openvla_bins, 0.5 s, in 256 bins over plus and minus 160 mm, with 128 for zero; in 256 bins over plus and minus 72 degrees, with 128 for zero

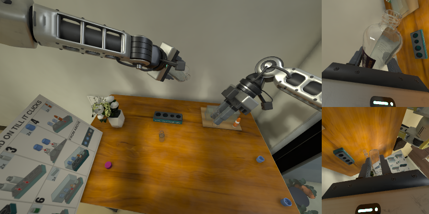R 197 40 461, -57 72 40, -2 47 -88, 26. L 58 -148 504, 54 -3 84, -48 81 34, 60. Base. Camera 568, 0 -71 -70

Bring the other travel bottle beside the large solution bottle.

65 74 112 118 148 135 38 128 128 128 128 128 128 116 128 128 128
